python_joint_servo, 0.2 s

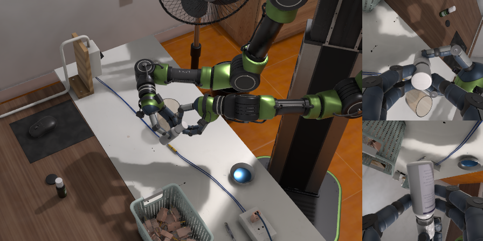R joints 82 6 83 -97 102 -41, 311 -499 224, 49 72 -49, -86 31 -39, 26, tips 0 -21 144, 12 22 146, -12 22 146. L joints -67 24 74 52 -33 113, 303 -460 267, 12 -62 -78, -22 -78 58, 17, tips 0 18 144, 12 -17 146, -12 -14 146. Torso joints 728. Camera 1376 -243 1593, -63 -13 -77, -24 97 3
right.servo_j([1.427, 0.106, 1.447, -1.701, 1.784, -0.721])
right.gripper.move(0.026)
right.move_thumb(0.000, -0.021, 0.144)
right.move_index(0.012, 0.022, 0.146)
right.move_middle(-0.012, 0.022, 0.146)
left.servo_j([-1.163, 0.411, 1.297, 0.907, -0.575, 1.974])
left.gripper.move(0.017)
left.move_thumb(0.000, 0.018, 0.144)
left.move_index(0.012, -0.017, 0.146)
left.move_middle(-0.012, -0.014, 0.146)
torso.move(0.728)

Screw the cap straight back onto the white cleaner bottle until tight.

right.servo_j([1.427, 0.105, 1.448, -1.700, 1.785, -0.722])
right.gripper.move(0.011)
right.move_thumb(0.000, 0.005, 0.133)
right.move_index(0.012, -0.001, 0.137)
right.move_middle(-0.012, -0.002, 0.137)
left.servo_j([-1.160, 0.423, 1.271, 0.942, -0.593, 1.906])
left.gripper.move(0.001)
left.move_thumb(0.000, 0.001, 0.137)
left.move_index(0.012, 0.002, 0.138)
left.move_middle(-0.012, -0.003, 0.142)
